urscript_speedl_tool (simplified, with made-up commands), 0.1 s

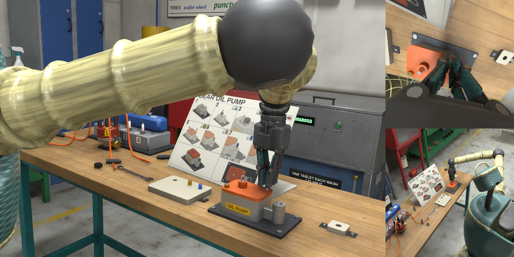R 209 343 910, 0 100 0, 79 0 -61, 8. Camera 447, 1 23 97, 100 -3 0

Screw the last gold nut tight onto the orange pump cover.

speedl(in_tool([0.003, 0.008, 0.019, 0.00, 0.00, 0.00]), a=5)
rq_move(254)
